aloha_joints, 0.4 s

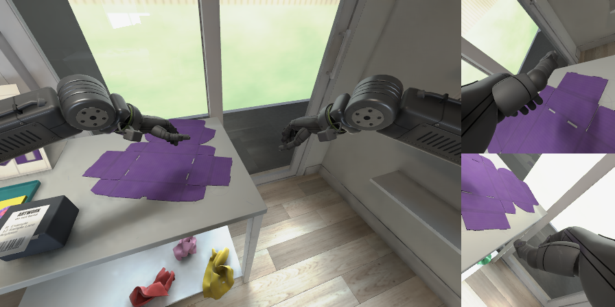R joints 102 61 -85 119 82 -64 32, 503 -170 971, 7 4 -100, 86 50 9, 6, tips 52 49 90, 18 68 105, 3 68 105, -10 69 103, -23 70 92. L joints 106 61 -90 118 83 -62 32, 504 171 971, 8 -4 -100, -86 50 -9, 0, tips 76 -64 56, 18 -68 105, 3 -68 105, -10 -68 102, -23 -70 92. Torso joints 580. Base. Head 0 40. Camera 138 0 1260, 77 0 -64, 0 -100 0
[1.849, 1.073, -1.565, 2.068, 1.441, -1.081, 0.551, 0.00, 0.076, -0.064, 0.056, 0.018, -0.068, 0.105, 0.003, -0.068, 0.105, -0.010, -0.068, 0.102, -0.023, -0.070, 0.092, 1.783, 1.070, -1.486, 2.072, 1.423, -1.118, 0.559, 0.08, 0.052, 0.049, 0.090, 0.018, 0.068, 0.105, 0.003, 0.068, 0.105, -0.010, 0.069, 0.103, -0.023, 0.070, 0.092, 0.580, 0.000, 0.000, 0.000, -0.001, 0.697]

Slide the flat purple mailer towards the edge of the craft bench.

[1.757, 1.148, -1.574, 1.893, 1.450, -0.999, 0.462, 0.00, 0.076, -0.063, 0.057, 0.018, -0.067, 0.105, 0.003, -0.068, 0.105, -0.010, -0.069, 0.103, -0.023, -0.070, 0.092, 1.677, 0.830, -1.511, 1.867, 1.359, -1.021, 0.623, 0.03, 0.066, 0.053, 0.079, 0.018, 0.068, 0.105, 0.003, 0.068, 0.105, -0.010, 0.069, 0.103, -0.023, 0.070, 0.092, 0.580, 0.000, 0.000, 0.000, -0.001, 0.697]
